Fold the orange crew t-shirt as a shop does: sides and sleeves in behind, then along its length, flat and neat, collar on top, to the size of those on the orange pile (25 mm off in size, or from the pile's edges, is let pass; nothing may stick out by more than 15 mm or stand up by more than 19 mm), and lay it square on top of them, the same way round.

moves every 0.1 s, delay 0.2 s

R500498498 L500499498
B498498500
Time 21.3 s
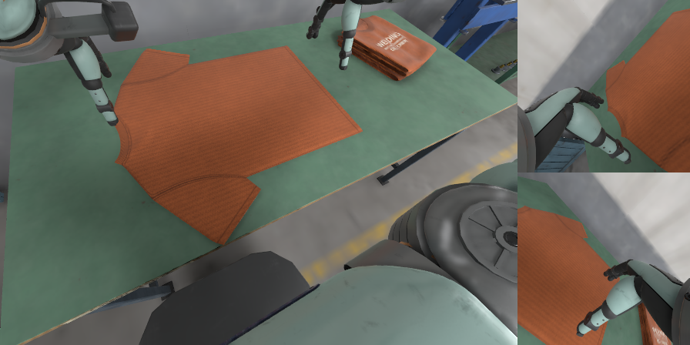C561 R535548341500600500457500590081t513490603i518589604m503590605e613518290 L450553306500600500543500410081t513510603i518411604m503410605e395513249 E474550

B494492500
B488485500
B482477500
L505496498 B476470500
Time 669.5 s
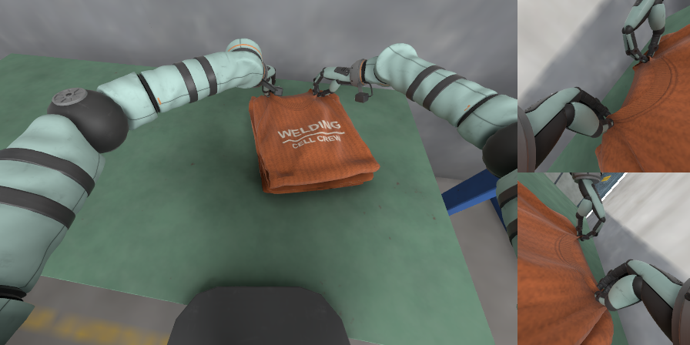C558 R546598382475595521428468561000t513537602i518547604m504545603e596555291 L507595379508598519465520409000t514463602i518454605m503455604e437551302 E500545

Rt501508497
Ri499491497
Rm500499500
Rt501509497
hold
Ri499490496
Rt501510496m500499500
hold
Ri500489496
hold
R498499499
Rm500499500
hold
Ri499489496
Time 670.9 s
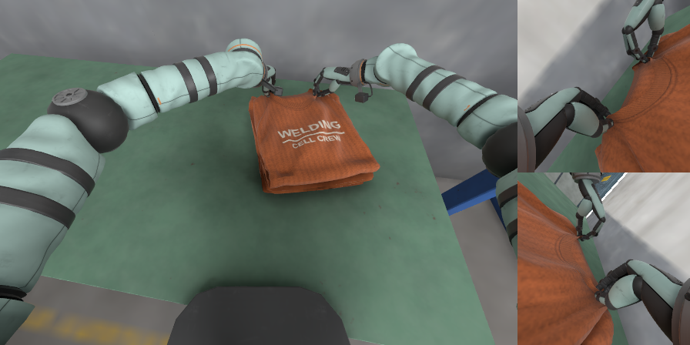C558 R546598382475595521428468561000t513537602i518546605m504544603e595555291 L507595379508598519465520409000t514463602i518454605m503455604e437551302 E500545

hold
hold
Rt501510496m500499499
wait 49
R499498498
R499497498500500499500
R499495499 L499498499499500500500
R499493500499501498500
R499492500498501498500 L499497499499500501500
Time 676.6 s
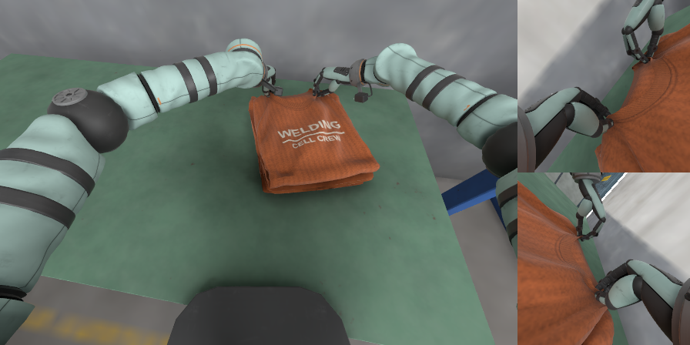C558 R546598382476595521428468561000t513537602i518546605m503543603e595554291 L507595379508598518465520409000t514463602i518454605m503455604e437551302 E500545

R499492500499501498500
R499492500499501498500 L499497499499499501500
R499494501498502498500 L498496499
R499495502498502498500 L498496499499500500500
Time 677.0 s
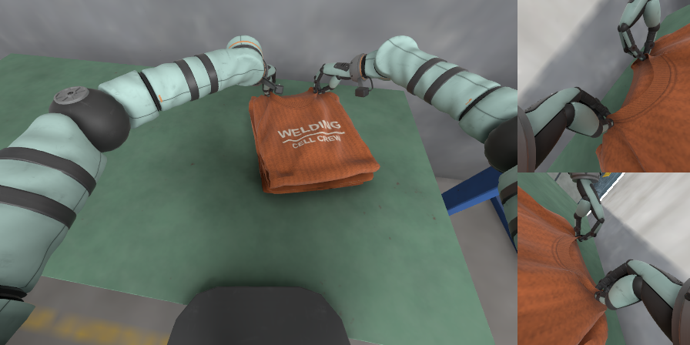C558 R546595383479596519428471563000t513537602i518546605m503543603e594551292 L507595379507598517465518408000t514463602i518454605m503455604e439551302 E500545

R499495502498502497500 L498497499499500500500
R499496503498503497500 L499497499499500500500
R499496503498503497500 L499497499499500501500
R499497502498502497500 L499498499499500501500
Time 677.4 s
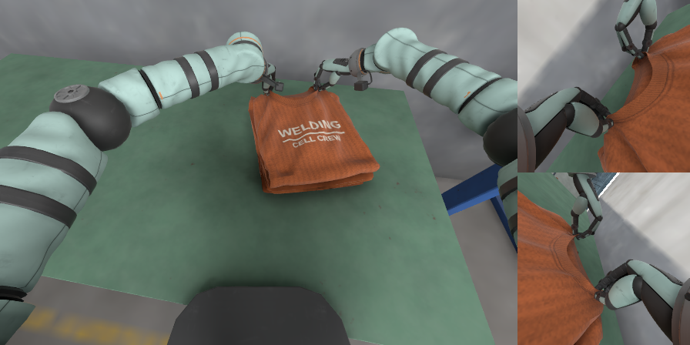C558 R546594385483597516429476566000t513537602i518546605m503543603e592549294 L506594380506599515465516408000t514463602i518454605m503455604e439550302 E500545

R499497501498502498500 L499498499
R500497501498502498500 L499497498499499500500
hold
hold
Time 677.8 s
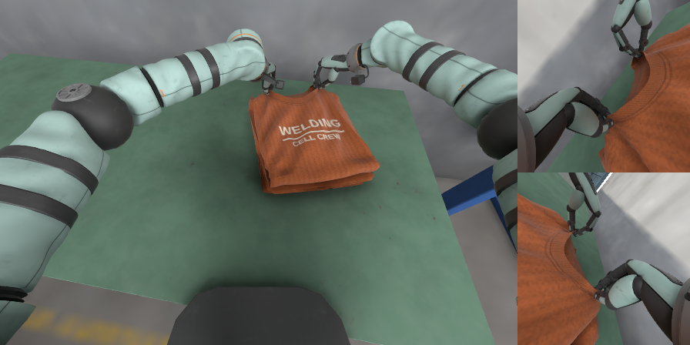C558 R546594386486598513430481569000t513537602i518546605m503543603e589548295 L506594380505599514465514407000t514463602i518454605m503455604e440550302 E500545

hold
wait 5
R499498499500501499500
L498498499
R499498499500502500500 L498498500500499500500
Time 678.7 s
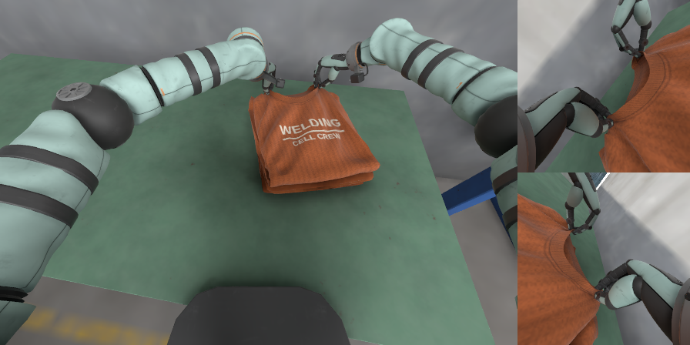C558 R546594386488598513431482570000t513537602i518546605m503543603e588547295 L506594380505599513466514407000t514463602i518454605m503455604e440550302 E500545

R499498500 L498498501
R500498501499501500500 L498498501501499500500
R500498501499501500500 L498498502501499500500
R500498501500502499500 L497498502
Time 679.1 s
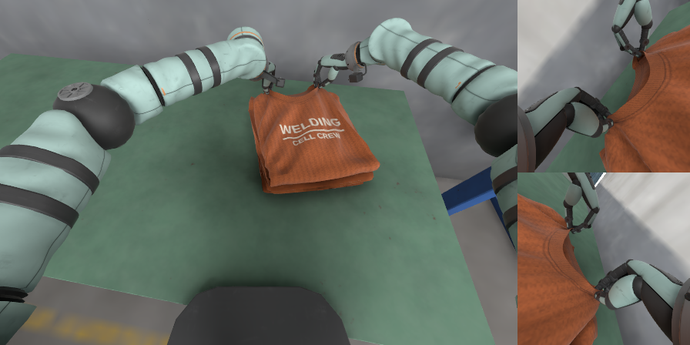C558 R547594387488599512432483572000t513537602i518546605m503543603e587547296 L506593381505599513467514407000t514463602i518454605m503455604e441549302 E500545

R500498501 L498498502500499500500
R500498502500501500500 L498498503
R500498502500502500500 L497498503501499500500
R500498502 L497498502
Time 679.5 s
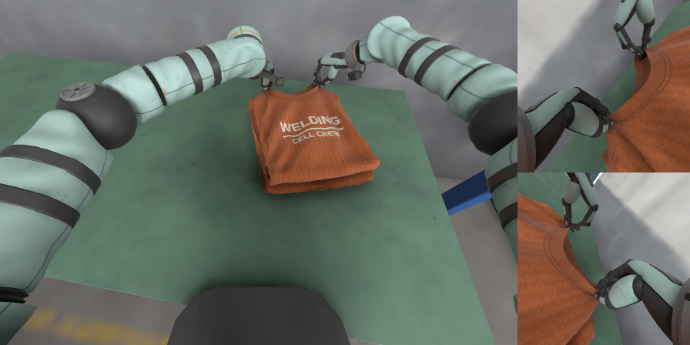C558 R547593389489599512433484573000t513537602i518546605m503543603e585547297 L505593382504599513468514406000t514463602i518454605m503455604e443550302 E500545

R500498502500501499500 L497498502500499500500
R500498501500501499500 L498498502500498500500
R500498501500502500500 L498498502
R500498500500502500500 L498498501501499500500
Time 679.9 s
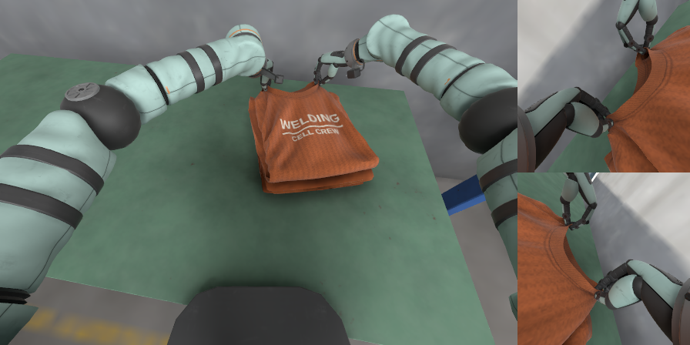C558 R547594391490599512435484574000t513537602i518546605m503543603e583548298 L505593384504599514469515406000t514463602i518454605m503455604e444550302 E500545

R499497500 L498499501
R499497499500501500500 L498499500
R499498498500502500500 L498498499500499499500
hold
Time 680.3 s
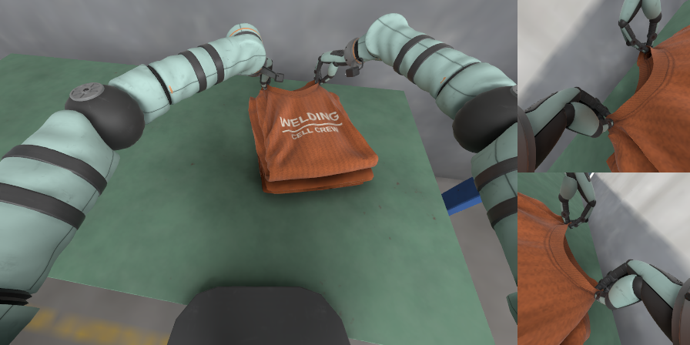C558 R548593392490599512437484576000t513537602i518546605m503543603e581548298 L504593386504599515471515406000t514463602i518454605m503456604e445550302 E500545

hold
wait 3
R500497497
hold
R499498497
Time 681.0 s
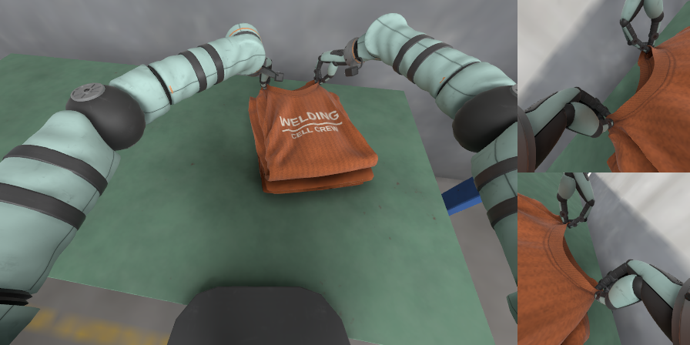C558 R548593392490599512438484577000t513537602i518546605m503543603e582547298 L504593386505599515472515405000t514463602i518454605m503456604e445550302 E500545

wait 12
R499498497 L499499498
R499499497 L499500498
R499500497500500499500 L499501497
R499501497 L499501497
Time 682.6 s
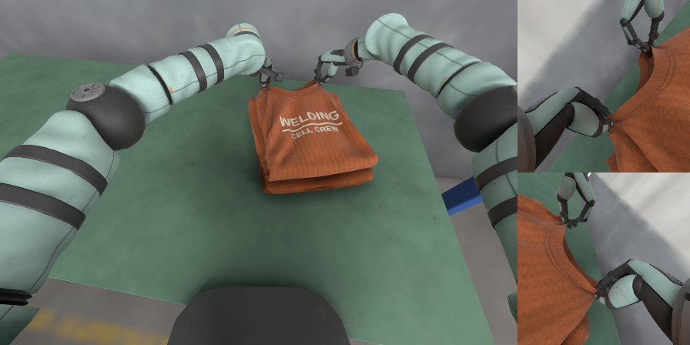C558 R548594392490599512438484577000t513537602i518546605m503543603e582547298 L504594386505599515472515405000t514463602i518454605m503456604e445550302 E500545

R498501497 L499501497
R498501496 L499502497
R499501496 L499502497
R500501497 L499501497
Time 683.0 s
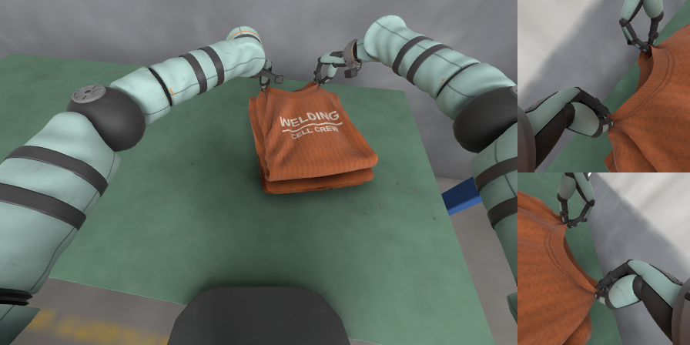C558 R547595391491599512437485576000t513537602i518546605m503543603e582548298 L504595385505599515472515405000t514463602i518454605m503456604e444551302 E500545

R499501497
L498500498
R499499498500499500500
R499498498
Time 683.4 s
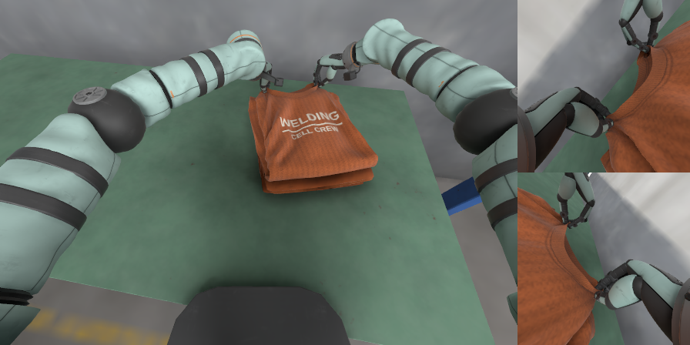C558 R547596391491599512437485576000t513537602i518546605m503543603e582548298 L504596385505599515472515405000t514463602i518454605m503456604e444551302 E500545

L499498498
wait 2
Rt501509497i499490496 Lt500491497i499509497
R499498498t501502499i499496498m500503501 L499498499t500498499i500504498m500499500
Rt500493501i499503499m500507502 L499498500501499501500t499506501i500497500m500495501
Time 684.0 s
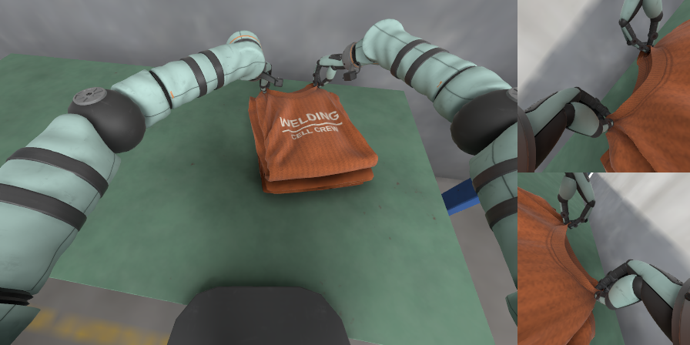C558 R547596391491599512437485576000t513537602i518546605m503543603e582549298 L504596385505599515472515405000t514463602i518454605m503456604e444551302 E500545

R498498499t500492502i499503500 Lt499508502i500496500m500494501
R498497500501501500500t500487502i499507500m500508501 L500498500500500500500t499512502i500493501m500492501
R498497500t500492502i500505501m500504501 L500497501t499508502i500496501m500496501
R498497499t500493500i500506500m500505500 L499497500t500506500i500495500m500495500
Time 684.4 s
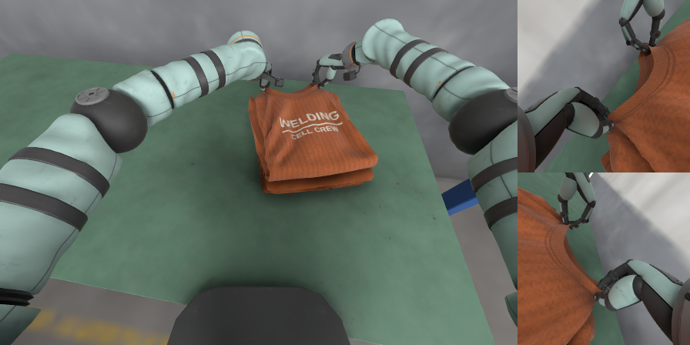C558 R547596392491599512437485576005t513532604i518548605m503549605e581549298 L504596386504599515472516405005t513469604i518451605m503451605e446551302 E500545

R498497499t500498500i500503500m500502500 L499497500t500502500i500498500m500498500
R498497499t500497500i500505500m500504500 Lt500503500i500496500m500496500
R498497498 L499497499t500502500i500498500m500498500
R499496497t500497500i500504500m500503500 L499496498t500503500i500497500m500497500
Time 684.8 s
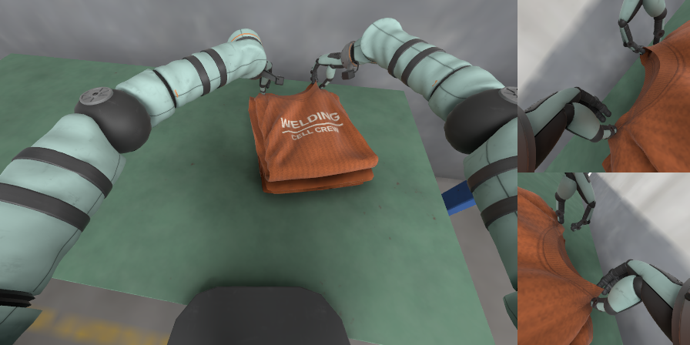C558 R547596393491599512437484576017t513524604i518554605m503554605e579549299 L504596387504599515472515405017t512475604i518446605m503446605e447551302 E500545

R500495497m500503500 L499495497
R499494497i500501500 L499495497
R499493497i500499500 L499494498
R500491497 L498491498
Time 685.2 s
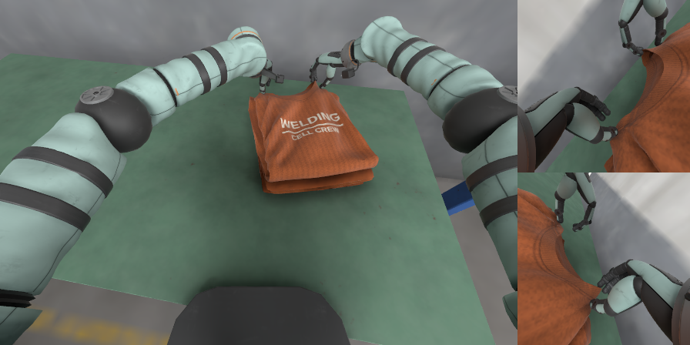C558 R547595393491599512437484576024t512522604i518559605m503557605e579548299 L504595387504599515472516405023t512478605i518443605m503443605e447550302 E500545

R500489496 L498489497
R500487496 L498487496
R501485496 L497485496
R501485495 L498485495
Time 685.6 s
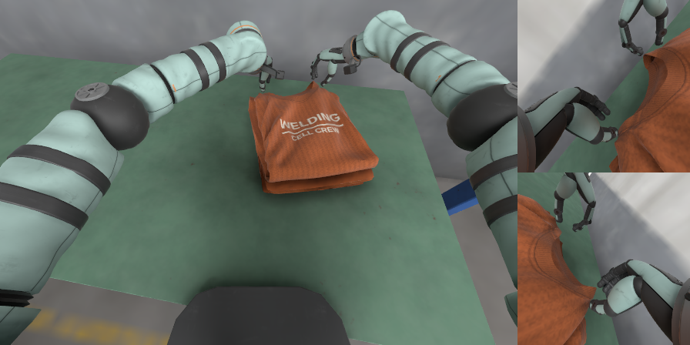C558 R547591393491599513437484576024t512521604i518558605m503558605e580546298 L504591387504599515472516405024t512479605i518443605m503443605e446549302 E500545

R501485495e499492500 L498486495
R500488496e497493501 L498488496
R500491497 L498491497
hold
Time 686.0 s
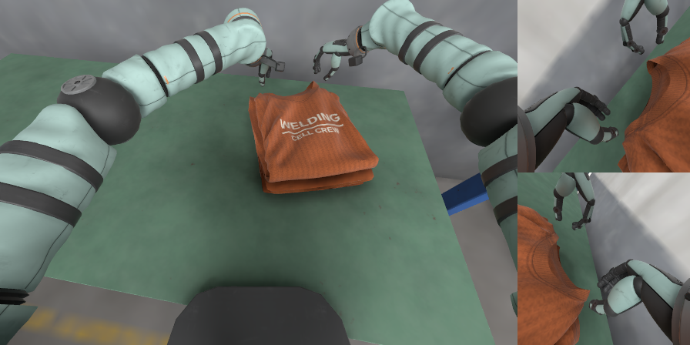C558 R548586392491599513437484576024t512521604i518557605m503558605e582543298 L504586386504599515472516405024t512479605i518443605m503443605e444546302 E500545

hold
R499498497
hold
hold
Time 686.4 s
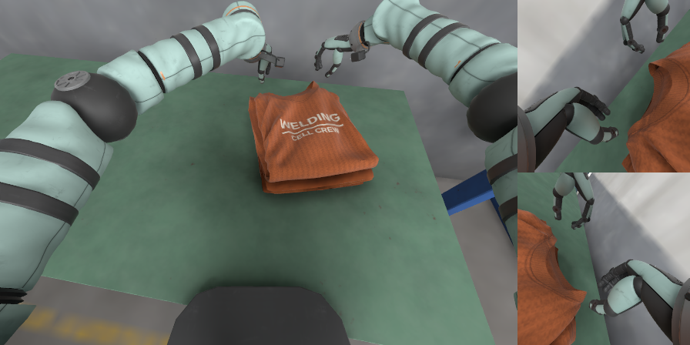C558 R548585392491599512437484576024t512521604i518557605m503558605e582542298 L503585386504599515472516405024t512479605i518443605m503443605e444546302 E500545

R500496495500501500500 L499496496500499500500
R501493493499502500500 L498493493499498500500
R503489490499503500500 L498490488499498500500
R504487487499503499500 L498487484499498500500
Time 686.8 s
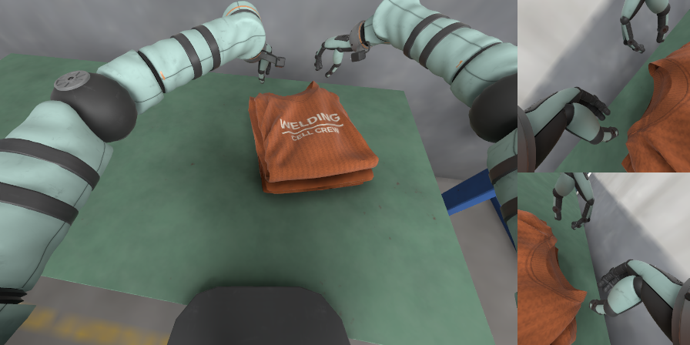C558 R548584391491599512439485577024t512521604i518557605m503558605e584541297 L503584385504599514474515405024t512479605i518443605m503443605e443545302 E500545

R505485484499503499500 L497486482499498500500e490490500
R506485483499503500500 L497486481499497500500
R507487482499503500500 L497487479
R506489482498502499500 L498488479498498500500
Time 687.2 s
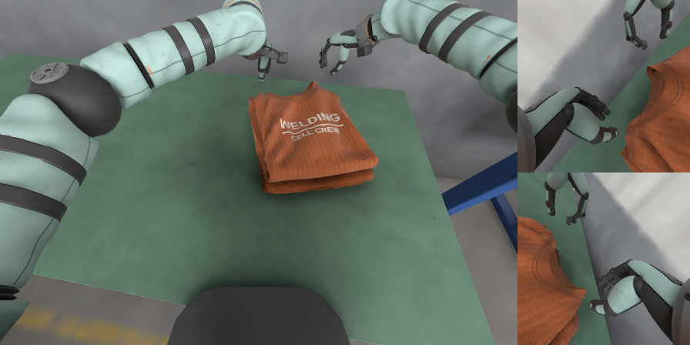C558 R551578385492599511442486581024t512521604i518557605m503558605e592535293 L503579378503599514477514404024t512479605i518443605m503443605e437541302 E500545

R506490481498503499500 L498490478498497500500
R507492479498504499500 L497492477498497501500
R508492475498504499500 L498493473498497500500
R509492472498504499500e517486483 L499493470498496500500
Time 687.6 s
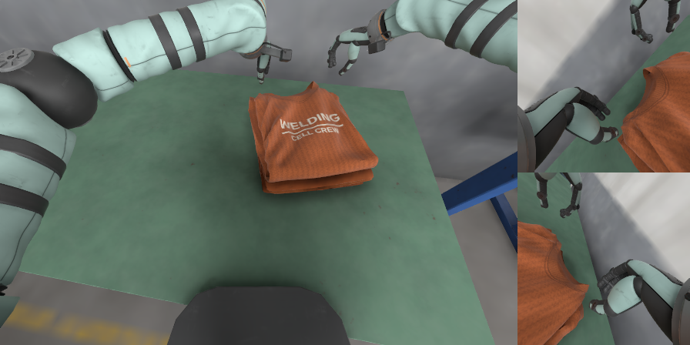C558 R554575377494599509446489584024t512521604i518557605m503558605e600529287 L502575368502599512481512403024t512479605i518443605m503443605e432537301 E500545

R509492470498504499500e517485481 L499493468498496500500
R510493468498504499500e517488480 L499493466497497500500e497496500
R510493466498504500500e518489478 L499493464497497501500e495487497
R511494465498504500500 L500495463498497501500e496482496
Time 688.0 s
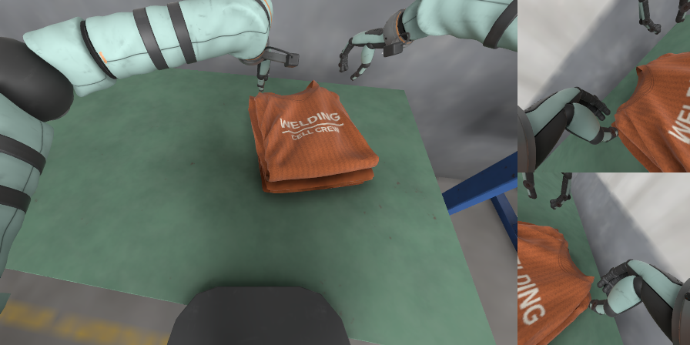C558 R558572366495600508451491587024t512521604i518557605m503558605e609522277 L502572357502600510486510402024t512479605i518442605m503443605e427534300 E500545

R511493465498504499500 L500493463498496500500
R510494465498504499500 L500494463497496500500
R509495467497504499500 L499495466497496500500
R509495469497504499500 L500495467497497500500
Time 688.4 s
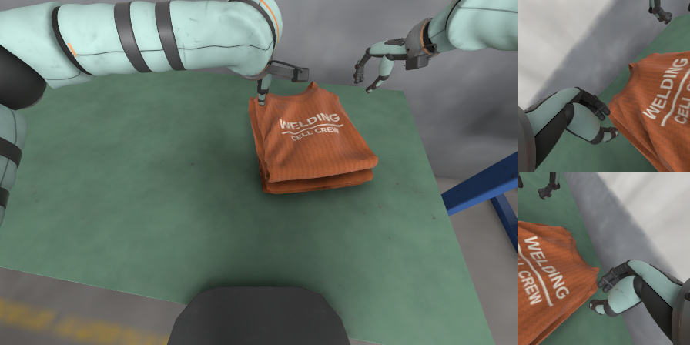C558 R564570350497600506457493590024t512521604i518557605m503558605e617519266 L502570339501600507492507401024t512479605i518442605m503443605e425526299 E500545

R509495471498504499500 L500495470498497501500
R508495473498504499500 L500496473498496501500
R506496477498504499500 L500496476497496500500
R505497482498504499500 L500497480497497500500
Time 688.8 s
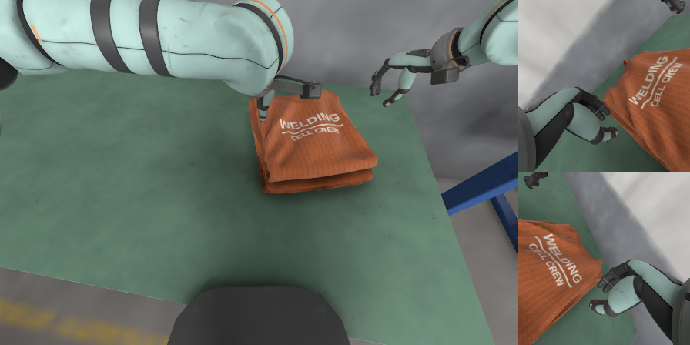C558 R568569338498600504463496593024t512521604i518557605m503558605e622518255 L502569328500600504496504400024t512479605i518442605m503443605e426520297 E500545

R503497488498505499500 L499497487498497500500
R501498492498504499500 L499498492498497500500
R500498496498502499500 L500498496499498500500
R499498498
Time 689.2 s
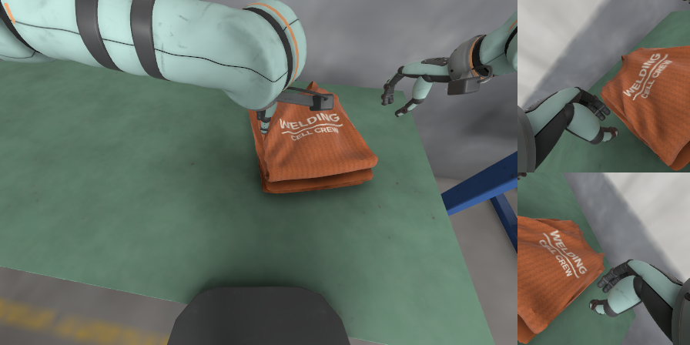C558 R570568331499600501470499595024t512521604i518557605m503558605e624518251 L502569320500600501502501400024t512479605i518442605m503443605e428516296 E500545

hold
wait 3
R499499500
hold
hold
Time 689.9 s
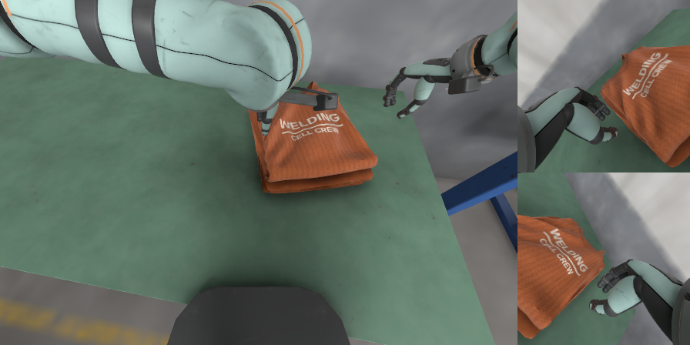C558 R570568331500600500470500595024t512521604i518557605m503558605e624518251 L502568320500600501502501400024t512479605i518442605m503443605e428515296 E500545

hold
R497498502502497499500t500499500i500501500 L499499501501503501500t500501500i500499500m500499500
R496498505503495499500t500498500m500501500 L499499504502507502500t500502500
R495500510503494499500 L499500510503508503500
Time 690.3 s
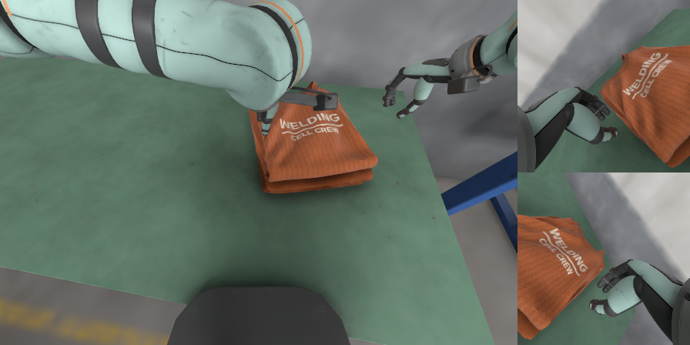C558 R570569332500600501468499595024t512521604i518558605m503558605e624518252 L502569320499600501501501400024t512479605i518442605m503442605e428516296 E500545

R493500515504493499500i500502500m500502500 L499501516503508503500i500499500m500498500
R491501519504493499500 L499502520503508502500i500499500
R489502523504493499500t500499500 L499502524503508502500t501501500i500498500
R488502527504493499500 L499502528503509502500
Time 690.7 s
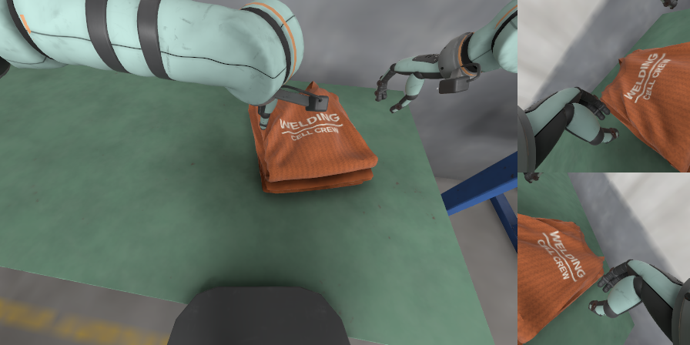C558 R567570340501600506458495590028t512520604i518560605m503560605e622519257 L502570329495600506487505401027t512480605i518441605m503440605e426521298 E500545

R487502529504494499500t500498500i500501500m500501500e485502527 L499503530503509502500t500502500m500499500
R486502531504494499500e483503528 L499503532503508502500i500499500
R486503532504493499500i500502500m500502500e482505528 L500503533504508502500t500502500i500499500m500498500
R486504533504493499500i500501500m500501500 L500504534504508502500m500499500
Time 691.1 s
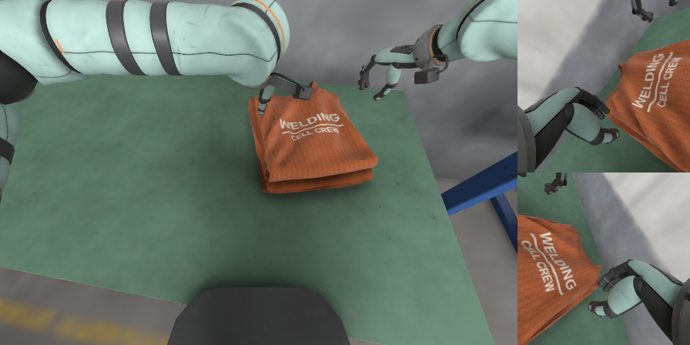C558 R561571354502599511449491585030t512518604i518561605m503561605e616519268 L502571343492599510474508404030t513482605i518439605m503439605e426528299 E500545

R485504533504494499500t501498500i500501500m500501500 L500504534504508502500i500499500m500498500
R485504532504494499500i500501500 L499505534504509502500t500501500i500499500m500499500
R486504531504493499500m500501500 L499504533504509502500t500502500i500498500m500499500
R487504529504493499500t500499500i500501500 L500504530503508502500
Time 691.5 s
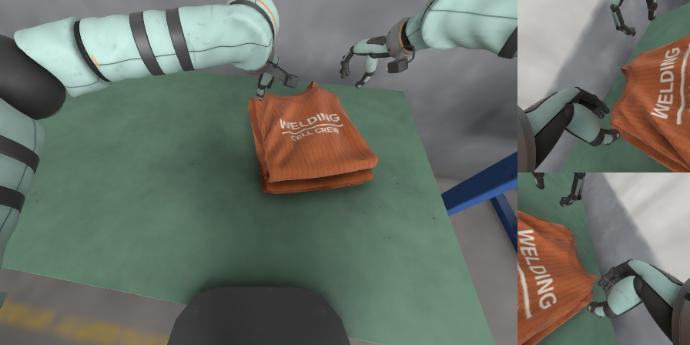C558 R556574367502599516441488580032t513517604i518562605m503562605e607524280 L502574357490598516463511408032t513483605i518438605m503438605e428535301 E500545

R488504526504494499500t500498500i500501500m500502500 L501505528503508502500m500499500
R490504522504494499500i500501500 L501505524504508502500
R491504519504493499500t500499500 L501504520504508502500
R491505516504494499500 L501505518503507503500
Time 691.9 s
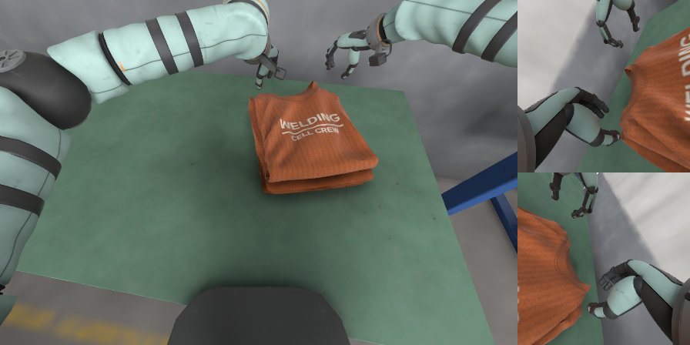C558 R551577381501598521432485572036t513515604i518563605m503564605e599531288 L503577371489597522450513415035t513484605i518437605m503437605e432540302 E500545

R491506514504496498500 L501507516502506503500
R492507514503496498500 L501508516502505503500
R492508514503496498500 L501509515503505503500
R492509513503496499500 L501510514503506503500
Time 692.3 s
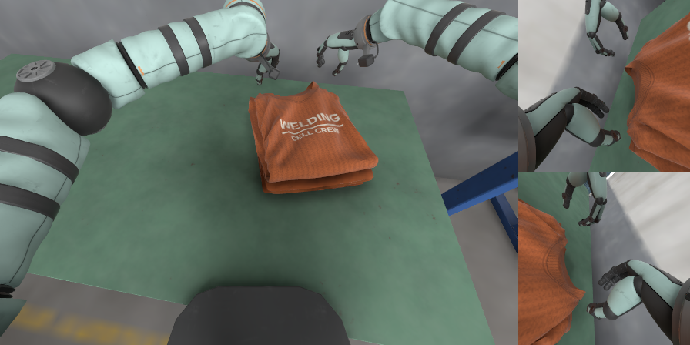C558 R548580387502597525427484566036t513515604i518563605m503564605e591537294 L504580378486596525442513419035t513484605i518437605m503437605e438543302 E500545

R492508512503496499500 L501510513502506502500
R494507509502496498500 L501509511502505502500
R495506507502496498500 L500507509502505503500
R496504504503496498500 L500505505502505503500
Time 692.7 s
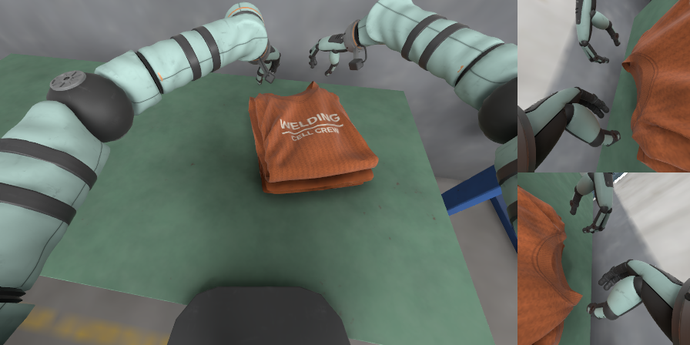C558 R545584394502596529422484560036t513515604i518563605m503564605e583542297 L505586386484594529434512426035t513484605i518437605m503437605e444546302 E500545

R497502501503497499500 L500503502502504503500
R498500499502498499500 L500500500501503502500
hold
hold
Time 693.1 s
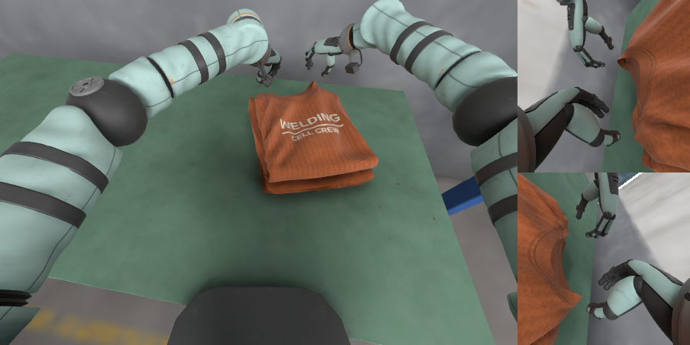C558 R544586395502595531419483556036t513515604i518563605m503564605e579545299 L505587387483593532430511429035t513484605i518437605m503437605e447547302 E500545

hold
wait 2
R499497496
hold
R500497497
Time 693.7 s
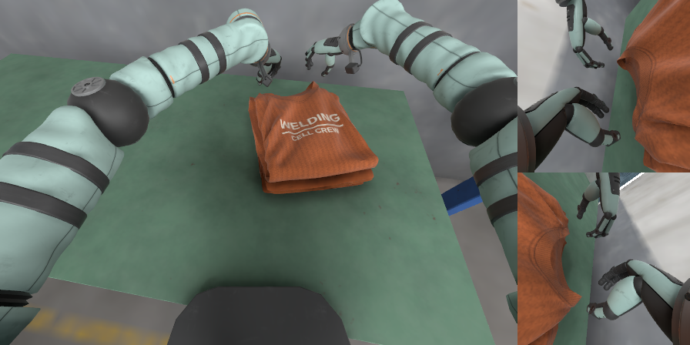C558 R544586395502595532419483556036t513515604i518563605m503564605e580545299 L505587388483593532430511430035t513484605i518437605m503437605e447547302 E500545

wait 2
Li500499500
Lt513495500i500491500m500496501
Lt535477494i501473496m500478502
Lt544459481i503455486m500459497
